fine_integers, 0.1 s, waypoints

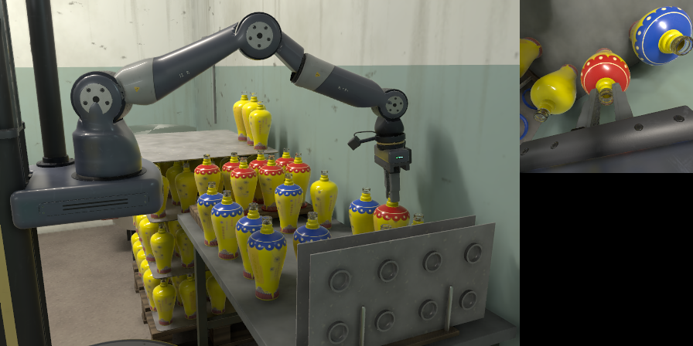R 702 -192 194, 10 -3 -99, 29 96 0, 20. Base. Camera 25 -1059 504, 35 91 -23, 93 -36 -1
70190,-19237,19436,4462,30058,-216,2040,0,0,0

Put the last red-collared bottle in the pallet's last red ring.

68323,-18520,23436,4454,30030,-211,0,-4,-4,8
